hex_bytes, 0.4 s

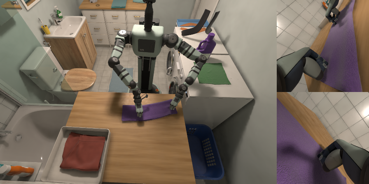R 20 987 468, 4 96 -29, 15 -29 -94, 0, tips 18 37 67, 15 39 104, 5 37 63, -8 34 56. L 277 986 535, -15 96 -23, 55 27 79, 0, tips 18 -37 68, 14 -40 104, 5 -36 63, -9 -33 56. Base. Camera 1821, 0 81 58, 100 0 0

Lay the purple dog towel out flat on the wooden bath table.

81A88082880A8097C0FE78008008008038118068008008008008008008EF8AB7D380E7F27D9FF780080080080080B7F4800800800800800800800800800
